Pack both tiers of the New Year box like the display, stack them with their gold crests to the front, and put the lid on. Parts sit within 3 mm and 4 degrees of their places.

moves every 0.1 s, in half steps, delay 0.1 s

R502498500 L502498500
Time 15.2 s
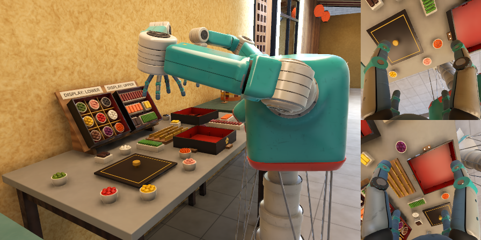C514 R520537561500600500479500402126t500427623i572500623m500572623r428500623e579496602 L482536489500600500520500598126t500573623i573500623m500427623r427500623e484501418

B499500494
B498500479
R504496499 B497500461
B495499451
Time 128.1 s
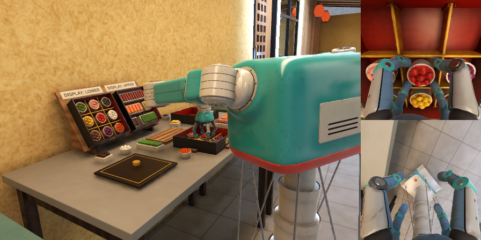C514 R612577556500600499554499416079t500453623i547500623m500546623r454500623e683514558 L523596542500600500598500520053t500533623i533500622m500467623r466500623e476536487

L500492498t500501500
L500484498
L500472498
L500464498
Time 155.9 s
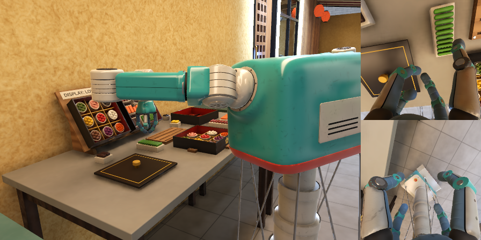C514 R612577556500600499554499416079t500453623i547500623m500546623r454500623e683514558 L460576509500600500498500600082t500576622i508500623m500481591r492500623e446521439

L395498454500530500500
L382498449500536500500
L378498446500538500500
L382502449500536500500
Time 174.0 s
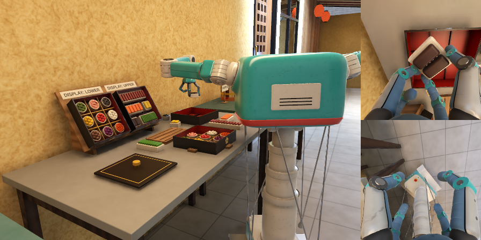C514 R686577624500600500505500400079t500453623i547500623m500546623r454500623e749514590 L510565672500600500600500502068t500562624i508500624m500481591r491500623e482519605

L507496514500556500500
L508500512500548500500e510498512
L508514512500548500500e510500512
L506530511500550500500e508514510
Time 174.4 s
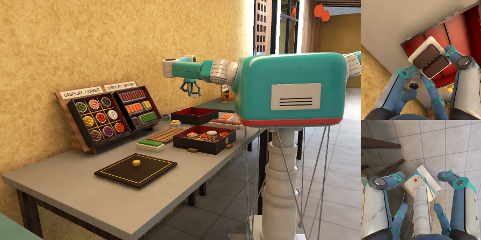C514 R686577624500600500505500400079t500453623i547500623m500546623r454500623e749514590 L512566676500600500592500461068t500562624i508500624m500481591r491500623e485519608

L504552509500540500500
L503566505500526498500
L500556500500512500500
L500534498
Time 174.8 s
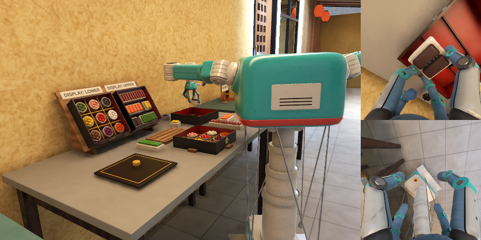C514 R686577625500600500505500400079t500453623i547500623m500546623r454500623e749514590 L513578677500600499579500438068t500562624i508500624m500481591r491500623e486524610

L500512498
L500500498
hold
hold
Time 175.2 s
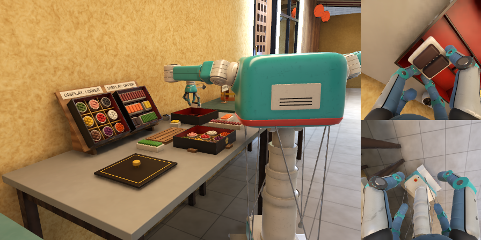C514 R686577625500600500505500400079t500453623i547500623m500546623r454500623e749514590 L513582678499600500578500438068t500562624i508500624m500481591r491500623e486526610

L493502505
L484510509
L484522509
L488534508502502498500
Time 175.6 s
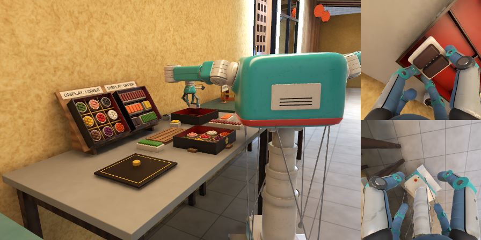C514 R686577625500600500505500400079t500453623i547500623m500546623r454500623e749514590 L511584679499600500578500438068t500562624i508500624m500481591r491500623e487527610

L493536505
L496532501
L498526498
L500516498
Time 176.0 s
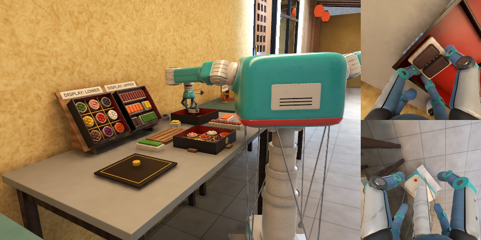C514 R686577625500600500505500400079t500453623i547500623m500546623r454500623e749514590 L509592680500600501578500437068t500562624i508500624m500481591r491500623e487531611

L500506498
L500502498
hold
hold
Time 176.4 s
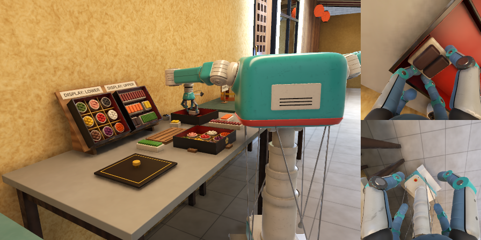C514 R686577624500600500505500400079t500453623i547500623m500546623r454500623e749514590 L509593680500600501578500437068t500562624i507500623m500481591r491500624e488532611

Lt500505499i501500500r501500499
Lt500508499i502500499
Li503500499r502500499
Lt500506500
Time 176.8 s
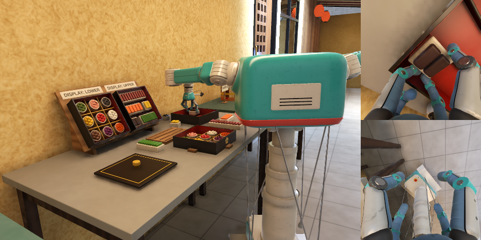C514 R686577625500600500505500400079t500453623i547500623m500546623r454500623e749514590 L509594680500600501578500437074t500568623i508500623m500481591r492500623e488532611

Lt500507499i501500501r500500501
Lt500504499i499500501
Lt500499500r499500500
Lt500496501
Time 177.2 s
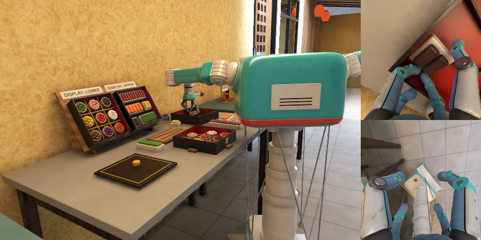C514 R686577625500600500505500400079t500453623i547500623m500546623r454500623e749514590 L509594680500600501578500437080t500575622i509500623m500481591r492500624e488532611

Lt500496501
Lt500497500
hold
hold
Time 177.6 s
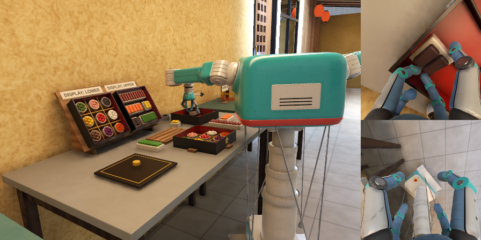C514 R686577625500600500505500400079t500453623i547500623m500546623r454500623e749514590 L509594680500600501578500437075t500570623i508500623m500481591r492500623e488532611

L500486498
L500472498
L503462496
L507460493
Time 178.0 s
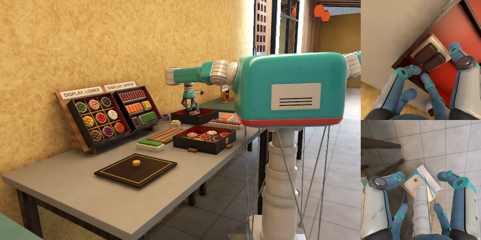C514 R686577625500600500505500400079t500453623i547500623m500546623r454500623e749514591 L510590680500600501578500437075t500569623i508500623m500481591r492500623e487531611

L522470482
L537486467
L547494459
L549498459
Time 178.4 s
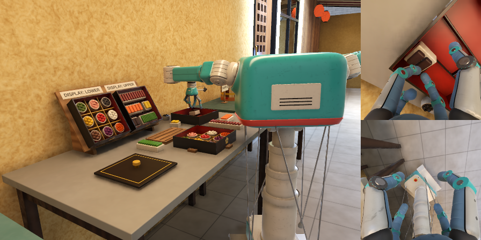C514 R686577625500600500505500400079t500453623i547500623m500546623r454500623e749514591 L516586675500600501578501437075t500569623i508500623m500481591r492500623e486528609

L544502464
L534506472
L518522483
L506536493
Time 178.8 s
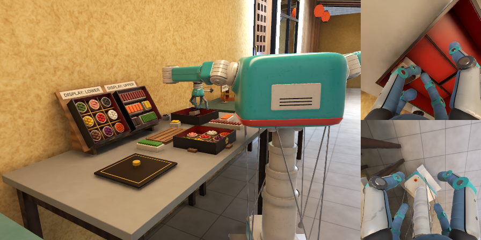C514 R686577625500600500505500400079t500453623i547500623m500546623r454500623e749514591 L524587668500600501578501437075t500569623i508500623m500481591r492500623e484528607

L498538502498500500500
L493528507
L488514508
L484504507
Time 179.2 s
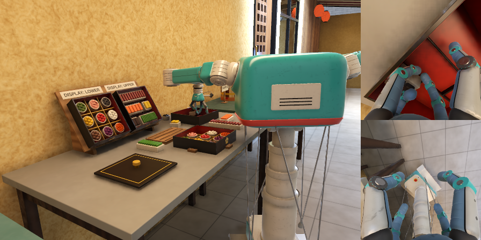C514 R686577625500600500505500400079t500453623i547500623m500546623r454500623e749514591 L523595669500600500578500437075t500569623i508500623m500481591r492500623e485532608

L486498507
L488498508
L490498508
L493496505
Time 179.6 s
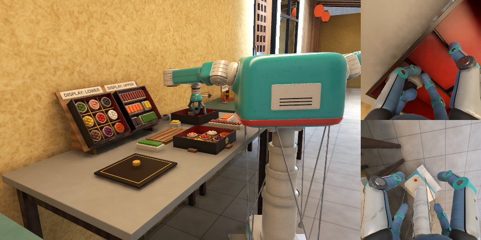C514 R686577625500600500505500400079t500453623i547500623m500546623r454500623e749514591 L520595671500600500578500437075t500569623i508500623m500481591r492500623e485532608

L496496501
hold
hold
hold
